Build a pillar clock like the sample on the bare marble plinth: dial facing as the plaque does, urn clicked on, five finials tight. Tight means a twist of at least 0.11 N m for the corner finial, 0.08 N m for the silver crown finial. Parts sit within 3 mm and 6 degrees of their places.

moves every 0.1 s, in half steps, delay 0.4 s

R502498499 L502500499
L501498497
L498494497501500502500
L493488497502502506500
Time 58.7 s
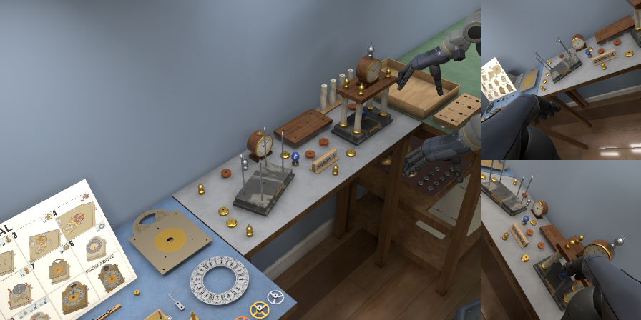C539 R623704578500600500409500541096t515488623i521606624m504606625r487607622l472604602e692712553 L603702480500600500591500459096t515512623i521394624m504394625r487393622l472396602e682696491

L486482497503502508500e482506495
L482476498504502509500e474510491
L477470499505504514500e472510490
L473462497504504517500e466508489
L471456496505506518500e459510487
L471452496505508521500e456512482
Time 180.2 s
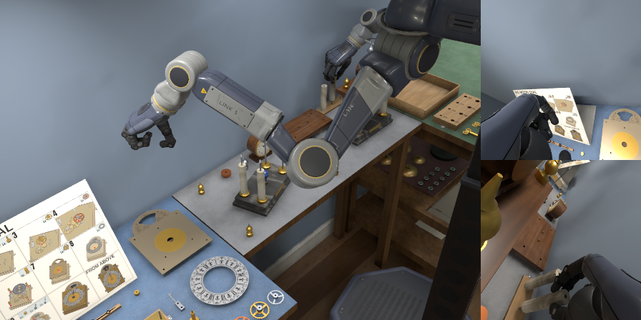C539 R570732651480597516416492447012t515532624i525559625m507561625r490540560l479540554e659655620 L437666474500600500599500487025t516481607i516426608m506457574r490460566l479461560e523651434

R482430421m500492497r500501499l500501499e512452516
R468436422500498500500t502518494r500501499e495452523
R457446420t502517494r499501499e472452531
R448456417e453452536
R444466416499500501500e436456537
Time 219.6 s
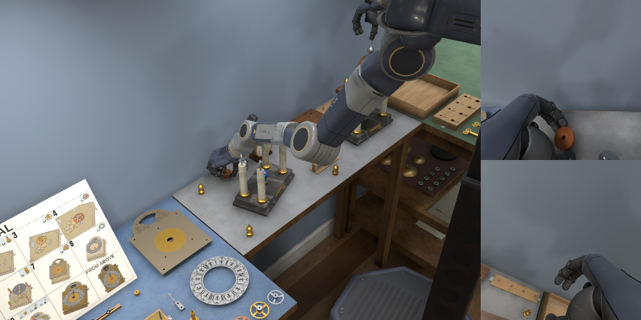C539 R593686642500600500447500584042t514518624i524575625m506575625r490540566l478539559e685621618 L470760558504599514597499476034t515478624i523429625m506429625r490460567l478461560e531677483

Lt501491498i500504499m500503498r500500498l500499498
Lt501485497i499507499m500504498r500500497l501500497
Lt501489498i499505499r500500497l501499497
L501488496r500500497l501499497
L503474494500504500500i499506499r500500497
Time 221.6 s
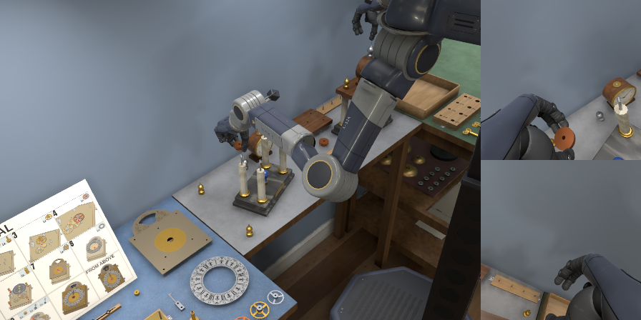C539 R592686642500600500446500584042t514518624i524575625m506575625r490540566l478539559e685621618 L484714537510599509561501420027t515475624i524433626m506433625r490458556l478458551e534671446

L500504489
hold
hold
hold
R503498497 L504504498
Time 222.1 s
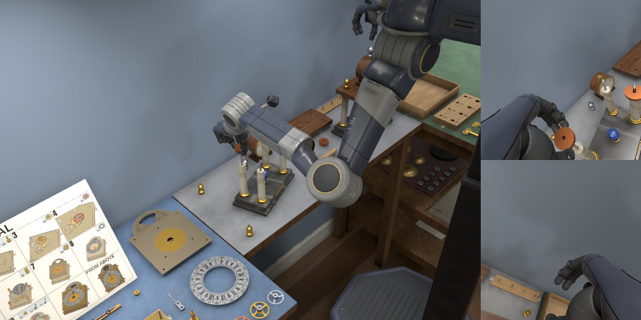C539 R592686642500600500447500584042t514518624i524575625m506575625r490540566l478539559e685621618 L485709526512599506544500410027t515475624i524433626m506433625r490458556l478458551e535666437

L504508498
L503508500
L501506499
L501508499
L501508499
L501508499
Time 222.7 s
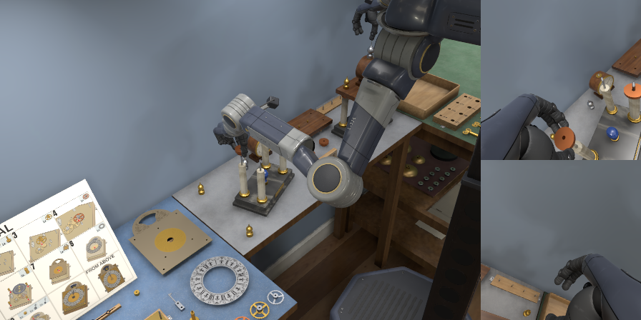C539 R592686642500600500447500584042t514518624i524575625m506575625r490540566l478539559e685621618 L485710526512599506544500410027t515475624i524433626m506433625r490458556l478458551e535666437

L501508499
L501512499
L501516499
L501524499
L503528497
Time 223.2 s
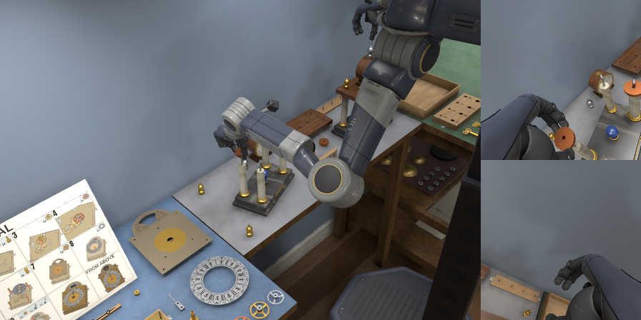C539 R592686642500600500447500584042t514518624i524575625m506575625r490540566l478539559e685621618 L485713526512599506544500410027t515475624i524433626m506433625r490458556l478458551e536667438

L503524497e500504503
L501516499
L501508499
hold
hold
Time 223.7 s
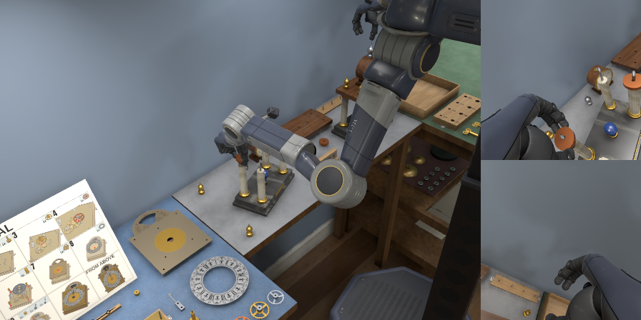C539 R593686642500600500447500584042t514518624i524575625m506575625r490540566l478539559e685621618 L485719526513599506544500410027t515475624i524433626m506433625r490458556l478458551e538669439

Lt501493499i500504499m500503500
Lt501500500i500501500m500501500
Lt500501500i500498500m500499500
Lt500502500i500497500m500497500
Lt500503500i500496500m500496500
Lt500506500i500493500m500493500r500501502l500501501
Lt500504500i500495500r501503503l501502505
